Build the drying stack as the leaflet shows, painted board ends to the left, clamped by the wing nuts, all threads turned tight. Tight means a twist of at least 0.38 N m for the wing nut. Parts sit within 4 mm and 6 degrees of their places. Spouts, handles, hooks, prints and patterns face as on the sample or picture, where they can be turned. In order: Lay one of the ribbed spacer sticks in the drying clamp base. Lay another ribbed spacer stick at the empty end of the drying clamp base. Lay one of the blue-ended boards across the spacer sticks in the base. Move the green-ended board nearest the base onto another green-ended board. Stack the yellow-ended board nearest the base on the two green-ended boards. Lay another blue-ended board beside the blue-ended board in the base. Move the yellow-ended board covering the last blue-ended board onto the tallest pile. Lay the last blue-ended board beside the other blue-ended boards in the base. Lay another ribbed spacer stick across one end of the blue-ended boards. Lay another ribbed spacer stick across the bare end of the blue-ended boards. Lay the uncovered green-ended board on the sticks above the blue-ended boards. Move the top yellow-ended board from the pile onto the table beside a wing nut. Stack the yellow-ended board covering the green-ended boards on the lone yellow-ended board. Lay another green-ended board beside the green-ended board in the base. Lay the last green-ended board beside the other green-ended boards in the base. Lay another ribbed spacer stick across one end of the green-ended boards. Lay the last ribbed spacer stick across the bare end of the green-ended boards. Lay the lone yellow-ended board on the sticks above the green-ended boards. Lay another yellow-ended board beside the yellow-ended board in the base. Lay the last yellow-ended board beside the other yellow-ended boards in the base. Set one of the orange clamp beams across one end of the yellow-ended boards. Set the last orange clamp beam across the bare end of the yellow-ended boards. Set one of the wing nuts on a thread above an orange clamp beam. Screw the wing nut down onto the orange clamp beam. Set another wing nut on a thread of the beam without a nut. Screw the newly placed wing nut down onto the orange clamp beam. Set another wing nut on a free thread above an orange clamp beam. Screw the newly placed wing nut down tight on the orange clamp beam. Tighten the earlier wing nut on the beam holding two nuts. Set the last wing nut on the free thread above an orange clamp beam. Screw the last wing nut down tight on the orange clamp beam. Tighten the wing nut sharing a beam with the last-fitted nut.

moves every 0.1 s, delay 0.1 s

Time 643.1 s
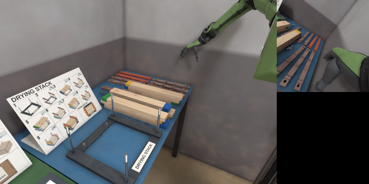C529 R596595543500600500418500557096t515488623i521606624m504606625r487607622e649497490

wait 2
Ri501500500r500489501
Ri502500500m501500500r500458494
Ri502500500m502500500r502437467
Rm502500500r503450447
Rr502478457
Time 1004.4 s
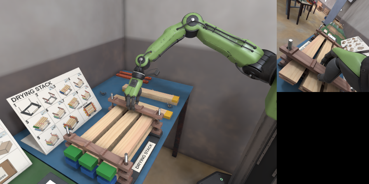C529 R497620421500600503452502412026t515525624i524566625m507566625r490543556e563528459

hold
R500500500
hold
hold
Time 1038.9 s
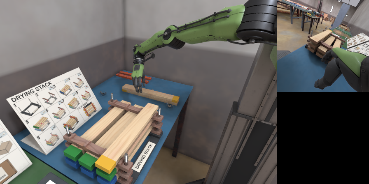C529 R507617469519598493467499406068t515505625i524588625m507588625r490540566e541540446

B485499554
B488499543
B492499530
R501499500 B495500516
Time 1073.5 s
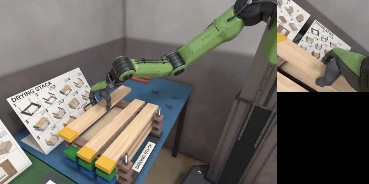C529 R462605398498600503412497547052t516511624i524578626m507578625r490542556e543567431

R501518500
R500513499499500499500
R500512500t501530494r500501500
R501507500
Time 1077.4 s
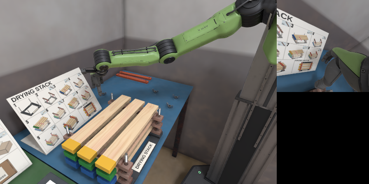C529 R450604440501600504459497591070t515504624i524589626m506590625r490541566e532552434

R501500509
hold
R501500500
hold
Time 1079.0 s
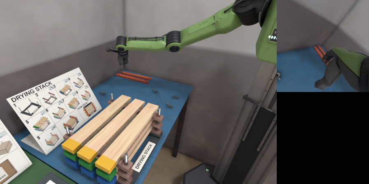C529 R478604516502600505504495600070t515504624i524589626m506590625r490541566e548550473

B500500432
B500500440
R500499498 B500500450
B500500461
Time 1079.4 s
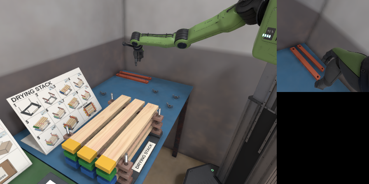C529 R503604547503600504524495597070t515504624i524589626m506590625r490541566e564550492

B500500473
R499500498 B500500486
B504500495
B514500494
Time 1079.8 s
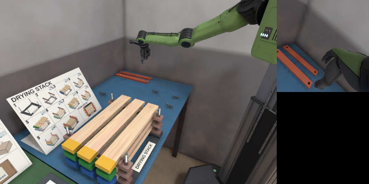C529 R513604556503600504530495595070t515504624i524589626m506590625r490541566e572550499

B528500487
R497501499500500499500 B542499479
R497502500 B552499474
B558499472
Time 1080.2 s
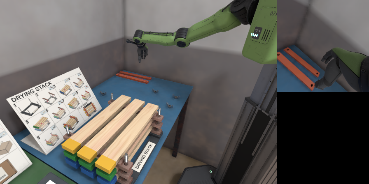C529 R507603559503600504535495594070t515504624i524589626m506590625r490541566e565550499

B561498471
B561498470
B556499473
B548499478
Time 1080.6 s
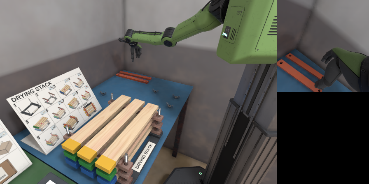C529 R495604566504600504543495590070t515504624i524589626m506590625r490541566e548550502

B538499481
R502498499 B525499487
B511500495
hold
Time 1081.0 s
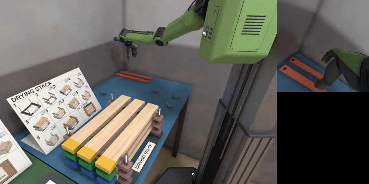C529 R488604571504600503547495588070t515504624i524589626m506590625r490541566e537550504

hold
hold
hold
R498501500
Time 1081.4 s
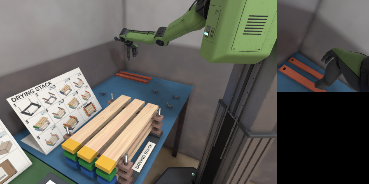C529 R489604570504600503547495588070t515504624i524589626m506590625r490541566e537550504

hold
hold
hold
R500503500e500503500
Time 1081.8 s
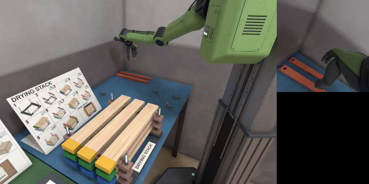C529 R489604570504600503547495588070t515504624i524589626m506590625r490541566e537550504

R499509500e500509500
R500516500e500517500
R500522500e500521500
R500527500e500523499
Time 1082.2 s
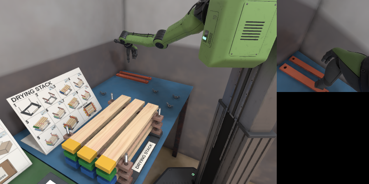C529 R489609571504600503547495588070t515504624i524589626m506590625r490541566e537554504

R499527500e499523499
R499525499e500523499
R500523499e500523500
R500523500e500523500
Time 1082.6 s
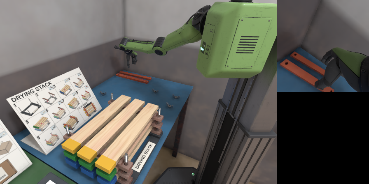C529 R489619571503600503547496588070t515504624i524589626m506590625r490541566e537564504

R500522500e500522500
R500522500e500522500
R500522500e500522500
R499520500e500521500
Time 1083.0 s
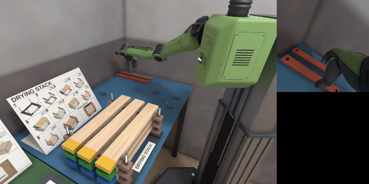C529 R489630570504600503547496588070t515504624i524589626m506590625r490541566e537575504

R499515500e500520501
R500509500e500513501
R500503500
hold
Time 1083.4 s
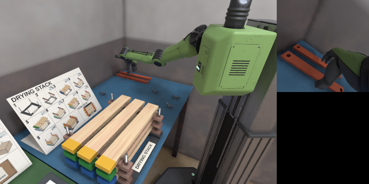C529 R489636571504600503547495588070t515504624i524589626m506590625r490541566e537583504

hold
hold
hold
R501504500t500507500i500493500m500492500
R501507500499501500500t500512500i500489500m500488500
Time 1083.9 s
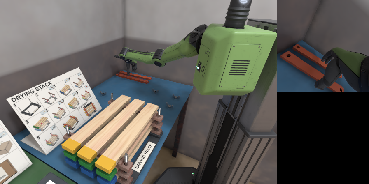C529 R489636571504600503547495588070t515504624i524589626m506590625r490541566e537583504

R501510501498501501500t500512500i500489500m500488500
R501512501t500503500i500499500m500499500
R501511500t500510499i499496499m500496499r500500498
R500508500500500501500t500498500i500499500m500499500r500499500
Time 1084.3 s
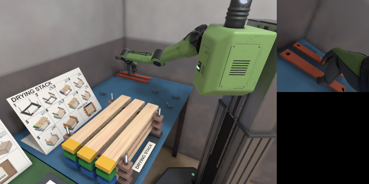C529 R489640571503600501548497588048t515515625i524578626m506578625r490541566e535583503

R500505500t500507499i500494499m500494499r500500499
R500503500t500499500i500501500m501500500r500500501
R500504500i500499500
R500506500499500501500i500501501m500501501
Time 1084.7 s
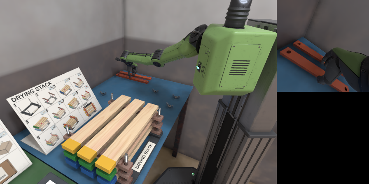C529 R489643571502600501548498588041t515519624i524575625m506575625r490540565e535583503

R500507500
R500506500
R500505499
R500504500
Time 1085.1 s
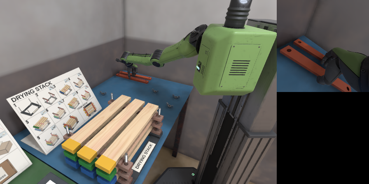C529 R489646571501600500548499588043t515518624i524576626m506576626r490540566e534583502

R500505500500499500500
R500505500
R500505500500500501500
R500504500
